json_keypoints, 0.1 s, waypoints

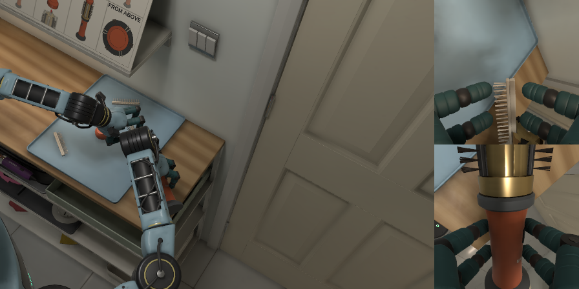R 506 74 115, 27 -7 -96, 95 -17 28, 34, tips 18 -25 130, 19 25 130, -19 24 130, -19 -24 130. L 525 274 103, 64 -2 -77, 75 -18 63, 28, tips 19 22 109, 19 -22 109, -19 -22 109, -19 22 109. Base. Camera 178 -460 1213, 40 42 -81, 84 -53 13
{"right": {"points": [473.3, 81.7, 230.4, 480.2, 78.3, 107.7, 531.2, 69.0, 122.6], "thumb": [17.9, -25.0, 129.8], "index": [18.6, 25.1, 130.4], "middle": [-18.6, 24.4, 130.2], "ring": [-18.6, -24.2, 130.5]}, "left": {"points": [448.1, 277.3, 194.8, 542.8, 270.1, 117.6, 506.8, 278.8, 87.4], "thumb": [18.5, 22.2, 108.7], "index": [18.6, -21.8, 108.9], "middle": [-18.6, -22.2, 108.6], "ring": [-18.6, 22.3, 108.8]}, "base": [0.0, 0.0, 0.000]}

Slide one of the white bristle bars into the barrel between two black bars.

{"right": {"points": [472.1, 80.9, 231.1, 487.3, 76.9, 110.5, 524.2, 70.2, 121.7], "thumb": [17.4, 6.0, 114.8], "index": [19.6, -21.0, 101.4], "middle": [-17.6, -20.6, 101.3], "ring": [-17.6, 20.7, 101.5]}, "left": {"points": [450.2, 289.2, 196.6, 544.8, 281.7, 119.3, 508.3, 290.7, 88.9], "thumb": [18.5, 21.7, 108.5], "index": [18.6, -22.0, 109.1], "middle": [-18.6, -22.4, 108.8], "ring": [-18.6, 22.4, 108.9]}, "base": [0.2, -0.4, -0.001]}
